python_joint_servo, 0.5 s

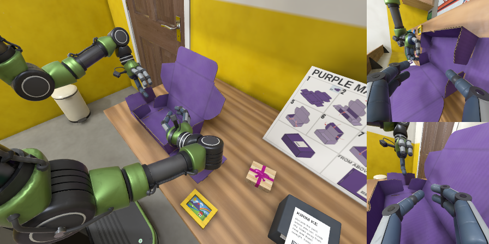R joints 8 2 75 72 -106 -27, 509 -48 935, 47 88 -7, 86 -43 27, 13, tips 0 -16 146, 12 14 147, -12 14 147. L joints 11 5 98 25 -105 -95, 495 127 960, 0 -91 -42, 0 42 -91, 72, tips 0 45 145, 12 -44 147, -12 -44 146. Torso joints 716. Base. Camera 247 -448 1371, 42 56 -71, 78 -63 -3
right.servo_j([0.145, 0.039, 1.314, 1.258, -1.843, -0.476])
right.gripper.move(0.013)
right.move_thumb(0.000, -0.016, 0.146)
right.move_index(0.012, 0.014, 0.147)
right.move_middle(-0.012, 0.014, 0.147)
left.servo_j([0.191, 0.080, 1.705, 0.444, -1.835, -1.660])
left.gripper.move(0.072)
left.move_thumb(0.000, 0.045, 0.145)
left.move_index(0.012, -0.044, 0.147)
left.move_middle(-0.012, -0.044, 0.146)
torso.move(0.716)
base.move(0.000, 0.000, 0.000)

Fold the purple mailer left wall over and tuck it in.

right.servo_j([-0.087, 0.107, 1.572, 0.506, -1.908, -0.720])
right.move_index(0.012, 0.014, 0.146)
right.move_middle(-0.012, 0.014, 0.146)
left.servo_j([0.427, 0.160, 1.546, 0.463, -1.871, -1.898])
left.move_thumb(0.000, 0.046, 0.145)
left.move_index(0.012, -0.043, 0.147)
left.move_middle(-0.012, -0.043, 0.146)
